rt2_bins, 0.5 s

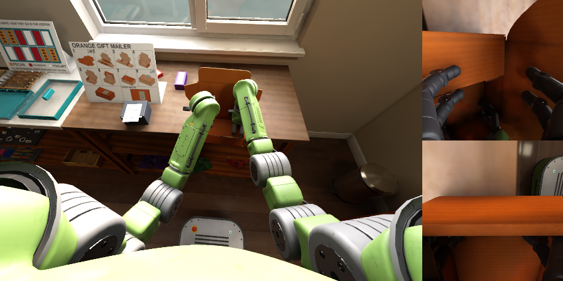R 584 -85 17, 0 1 -100, -100 2 0, 84, tips 18 -49 146, 18 50 146, -18 50 147, -18 -50 147. L 593 59 126, 62 2 -79, 79 -4 62, 84, tips 19 50 147, 18 -50 147, -18 -48 147, -18 50 146. Base. Head 4 59. Camera 96 6 697, 52 4 -86, 8 -100 0

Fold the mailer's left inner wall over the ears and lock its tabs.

0 128 128 128 128 128 128 115 128 128 128 128 128 128 128 128 128 128 128 128 127 123 118 135 130 134 84 128 128 128 128 128 128 128 128 128 128 128 128 128 128 128 128 128
